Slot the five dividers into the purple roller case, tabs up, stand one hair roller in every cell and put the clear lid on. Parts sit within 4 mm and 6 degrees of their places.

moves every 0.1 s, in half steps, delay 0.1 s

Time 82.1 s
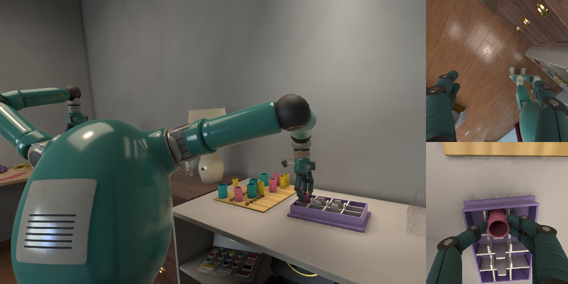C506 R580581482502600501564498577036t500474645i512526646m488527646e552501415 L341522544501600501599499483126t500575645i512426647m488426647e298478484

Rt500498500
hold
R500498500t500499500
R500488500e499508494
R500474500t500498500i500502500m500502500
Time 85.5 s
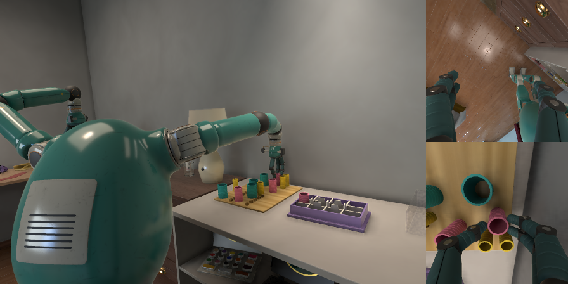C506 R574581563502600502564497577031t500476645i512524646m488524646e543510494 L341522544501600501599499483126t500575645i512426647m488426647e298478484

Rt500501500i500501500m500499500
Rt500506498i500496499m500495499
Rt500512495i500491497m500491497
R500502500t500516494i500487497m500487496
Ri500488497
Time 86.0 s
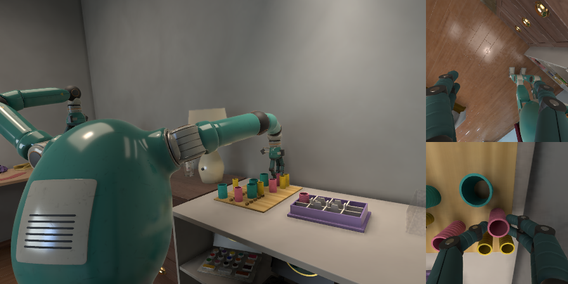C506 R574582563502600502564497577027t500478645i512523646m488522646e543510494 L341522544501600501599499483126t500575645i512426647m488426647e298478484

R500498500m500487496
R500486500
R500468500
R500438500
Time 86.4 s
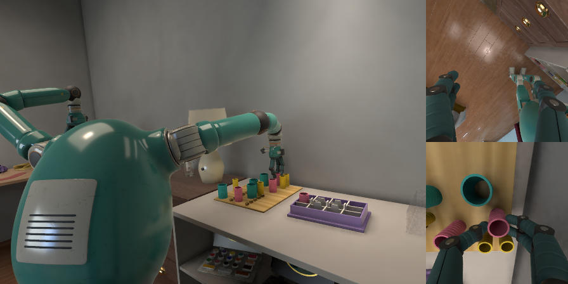C506 R574578563502600502564497577027t500478645i512523646m488522646e543509493 L341522544501600501599499483126t500575645i512426647m488426647e298478484

R500418500
R501426498
R502448494
R507474476
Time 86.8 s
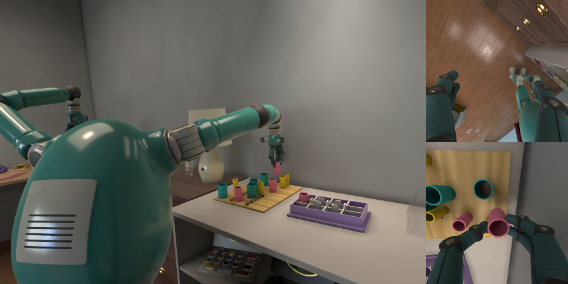C506 R575563562502600502563497577027t500478645i512523646m488522646e543503492 L341522544501600501599499483126t500575645i512426647m488426647e298478484

R517490451e527478448
R530500419e543476418
R537500396e547476396
R540502384
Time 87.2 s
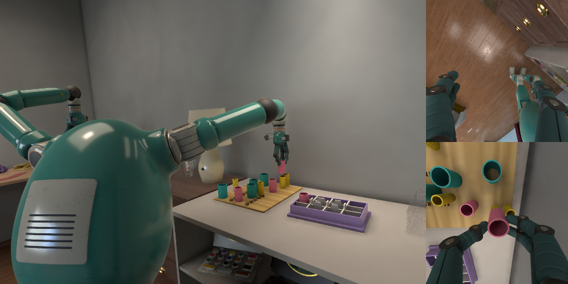C506 R580563546502600502564497577027t500478645i512523646m488522646e551498476 L341522544501600501599499483126t500575645i512426647m488426647e298478484

R541498382
R541500382
R541498382499500502500
R541500382
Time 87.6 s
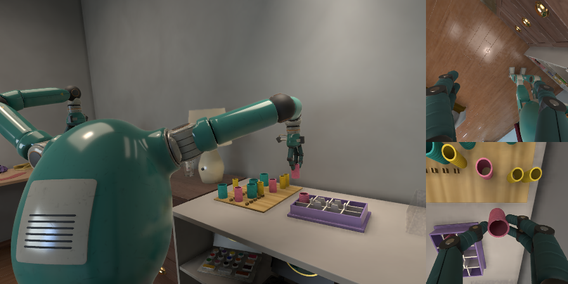C506 R590562518502600503564497577027t500478645i512523646m488522646e557498452 L341522544501600501599499483126t500575645i512426647m488426647e298478484

R541500382
R543500381
R543500381
R541500382e489514419
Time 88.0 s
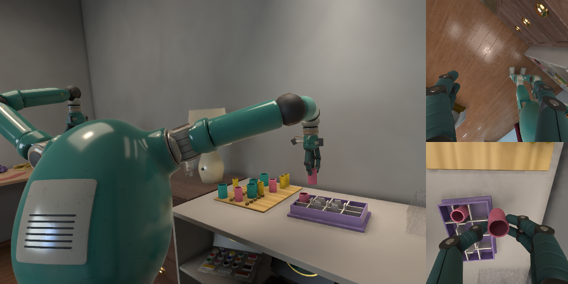C506 R599563496501600503564497577027t500478645i512523646m488522646e556499432 L341522544501600501599499483126t500575645i512426647m488426647e298478484

R541500382e485518424
R541506382
R540510384
R537514392
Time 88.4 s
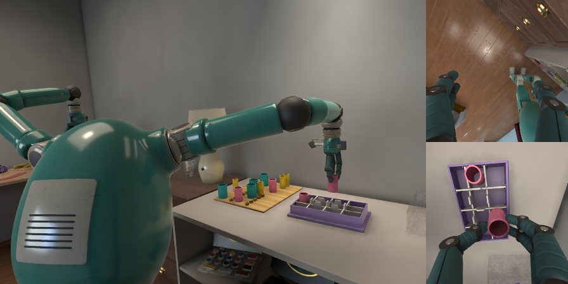C506 R608564471501600503564497577027t500478645i512523646m488522646e553502417 L341522544501600501599499483126t500575645i512426647m488426647e298478484

R532516405500502500500
R522514437
R512508469
R505502489
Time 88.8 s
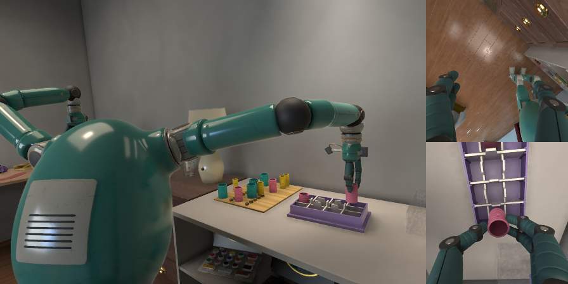C506 R613566456501600503564497577027t500478645i512522646m488522646e551503411 L341522544501600501599499483126t500575645i512426647m488426647e298478484

hold
R500500500
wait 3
R500500503
R502502504
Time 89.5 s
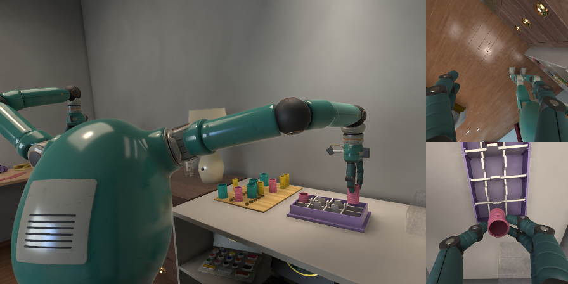C506 R613566456501600503564497577027t500478645i512522646m488522646e551503411 L341522544501600501599499483126t500575645i512426647m488426647e298478484

R503506502500498497500
R502516501
R500530500500500500500e501512498
R500540500
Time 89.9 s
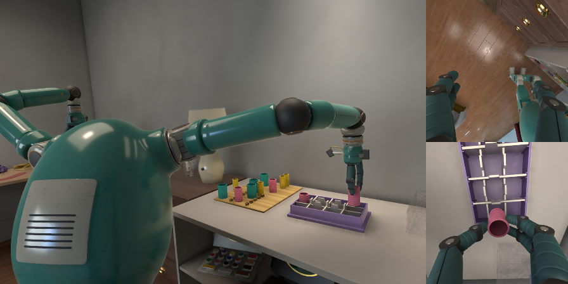C506 R613571456502600502564497577027t500478645i512522646m488522646e551504411 L341522544501600501599499483126t500575645i512426647m488426647e298478484

R500544500
R500542500
R499538502
R500526500
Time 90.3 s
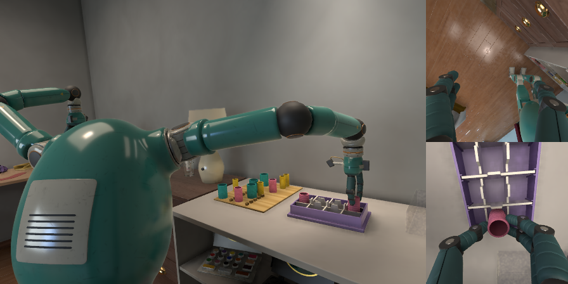C506 R613579456502600502564497577027t500478645i512522646m488522646e552506413 L341522544501600501599499483126t500575645i512426647m488426647e298478484

R500514500
hold
hold
Rt500511496i500491497m500491497
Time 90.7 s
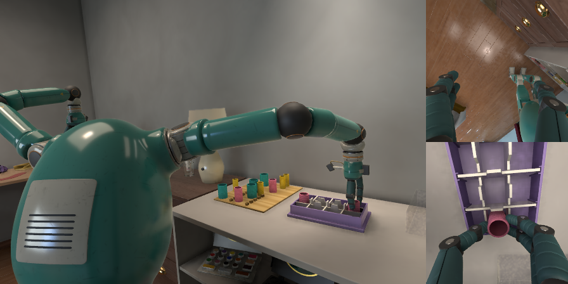C506 R613581456502600502564497577027t500478645i512522646m488522646e552506413 L341522544501600501599499483126t500575645i512426647m488426647e298478484

R500502500t500504499i500497499m500497499
Rt500499500i500501500m500501500
Rt500498500i500502500m500502500
Rt500497500i500503500m500503500
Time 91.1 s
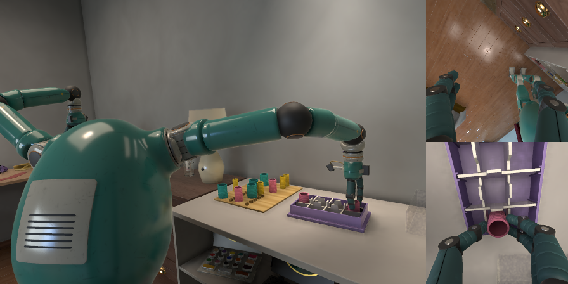C506 R613581456502600502564497577031t500476645i512524646m488524646e552506413 L341522544501600501599499483126t500575645i512426647m488426647e298478484

Rt500496500i500504500m500504500
Rt500497500
Rt500497500
hold
Rm500501500
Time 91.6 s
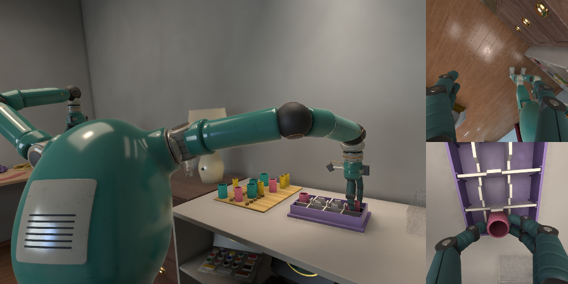C506 R613581456502600502564497577039t500472645i512528646m488527646e552506413 L341522544501600501599499483126t500575645i512426647m488426647e298478484

R500496500
R500480500
R500466500
R500460500
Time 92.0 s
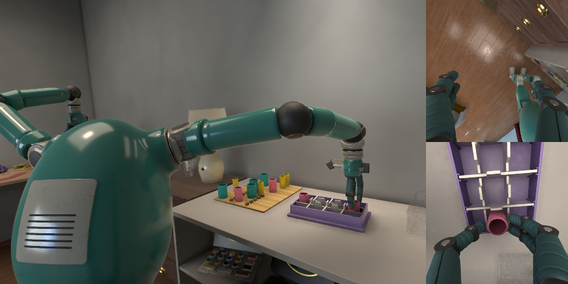C506 R613577456502600503564497577040t500471645i512528646m488528646e552505412 L341522544501600501599499483126t500575645i512426647m488426647e298478484

R498464506500496500500
R493478527501488498500
R485492556501476498500t500502500i500498500m500498500
R477500589501462498500t500504500m500497500e517500539
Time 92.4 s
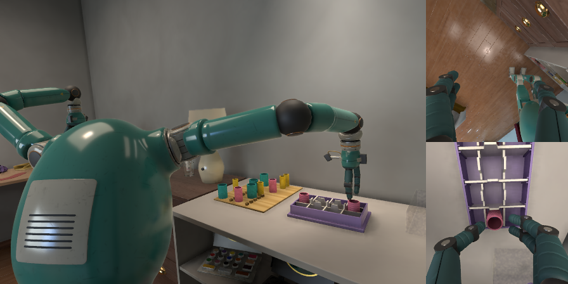C506 R612572462503600503556496583039t500471645i512528646m488528646e552504414 L341522544501600501599499483126t500575645i512426647m488426647e298478484

R471502614501450498500t500502500m500498500e519500553
R468500625502446497500t500505499i500496499m500496499
R466500628502444497500t500499500i500499500m500499500
R466500628501444496500
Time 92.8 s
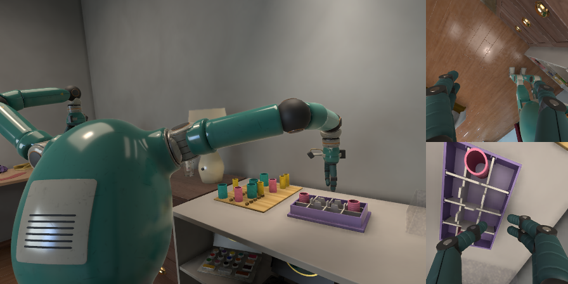C506 R605572488503600506521494598032t500475645i512525646m488524646e556502427 L341522544501600501599499483126t500575645i512426647m488426647e298478484

R466500628501444496500i500501501m500501501
R466500628501444496500
R466500625501444496500
R466500625501444496500
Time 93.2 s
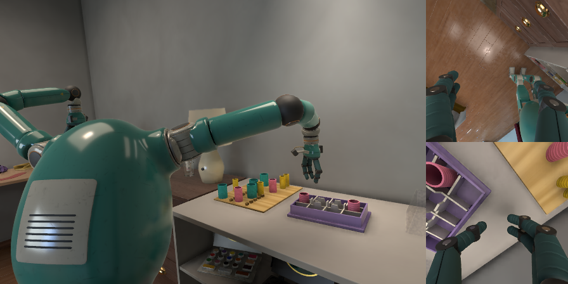C506 R597572515504600507479494598035t500473645i512526647m488526647e557499448 L341522544501600501599499483126t500575645i512426647m488426647e298478484

R467500626501446496500e485494612
R466502628501446496500e476498618
R467500626499444494500
R469504617499448494500
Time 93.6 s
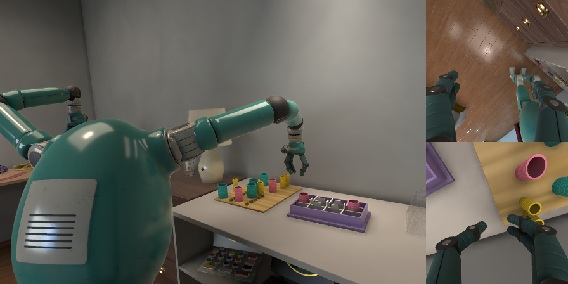C506 R590572542504600508441496581035t500473645i512526647m488526647e552499473 L341522544501600501599499483126t500575645i512426647m488426647e298478484

R473504604499454494500
R482504571501468496500
R491502537501484498500
R498500513501494498500
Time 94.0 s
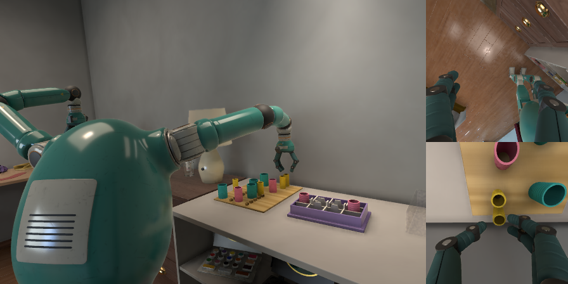C506 R585573558505600509423498564035t500473645i512526647m488526647e546505489 L341522544501600501599499483126t500575645i512426647m488426647e298478484

hold
hold
hold
R501506498
R502514497t500503501i500496500m500495500
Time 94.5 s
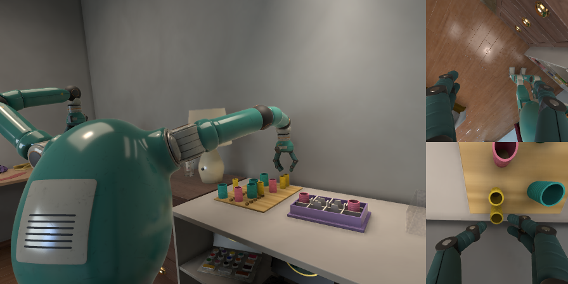C506 R585573559505599509423498563035t500473645i512526647m488526647e546505489 L341522544501600501599499483126t500575645i512426647m488426647e298478484

R501530496t500504501i500495500m500494500
R500540497t500505500i500495500m500494500
R501536498t500506500i500495500m500494500
R500522500t500506500i500495500m500494500
